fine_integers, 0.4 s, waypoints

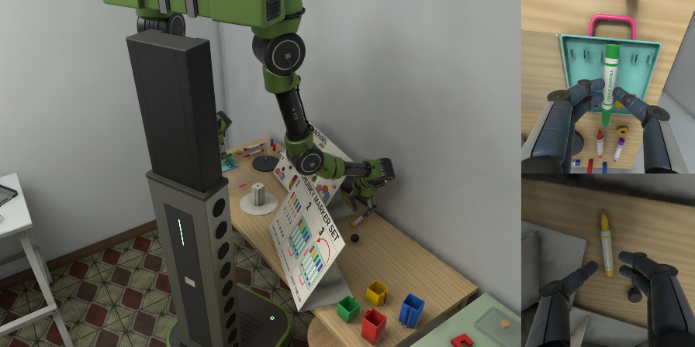R 422 -393 59, 0 0 -100, -18 -98 0, 29, tips 0 -23 146, 12 23 147, -12 23 147. L 456 362 52, 0 0 -100, 43 90 0, 10, tips 0 14 145, 12 -13 146, -12 -12 146. Base. Camera -912 -845 1169, 68 48 -56, 56 -83 -3
42158,-39294,5942,-31270,2864,-19,2895,0,-2314,14562,1152,2289,14679,-1152,2295,14721,45606,36211,5167,6867,30651,-36,965,0,1438,14502,1151,-1251,14578,-1151,-1223,14614,0,0,0

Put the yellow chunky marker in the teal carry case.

41911,-39277,3193,-31272,2864,-21,2894,0,-2308,14566,1152,2282,14685,-1151,2287,14726,45337,36229,3273,6733,30690,-35,0,0,-24,13894,1152,-120,14111,-1152,22,14114,0,5,1
